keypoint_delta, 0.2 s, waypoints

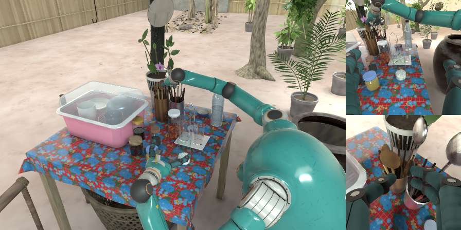R -34 596 1383, -23 56 80, 94 -10 33, 22, tips 0 -20 145, 12 19 146, -12 19 146. L -17 608 771, 37 7 93, 92 13 -37, 126, tips 0 75 145, 12 -74 147, -12 -74 147. Camera 886, -1 50 86, 100 1 0

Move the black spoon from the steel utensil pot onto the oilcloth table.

R500509508497498499505497502t500500500i500500500m500500500 L500500500
